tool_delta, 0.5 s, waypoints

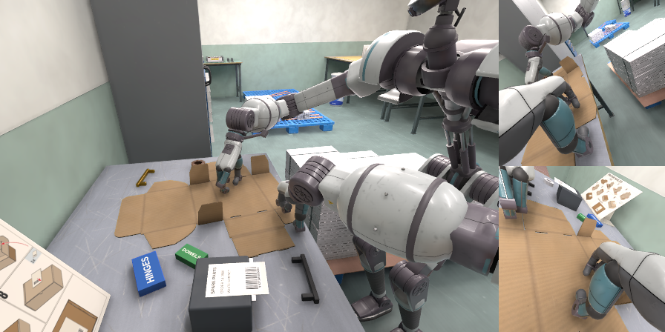R -76 494 820, -1 100 -2, -48 -2 -88, 21, tips 24 29 133, 25 87 135, 9 54 92. L 111 488 637, -4 99 12, 29 12 -95, 29, tips 24 -24 134, 24 -92 135, 9 -54 93. Base. Camera 496, -1 44 90, 100 2 0

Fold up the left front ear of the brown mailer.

R499499514502500500508t501497502i498511505m500500500 L498484512500500500501t500500500i500501500m500500500 B500500500
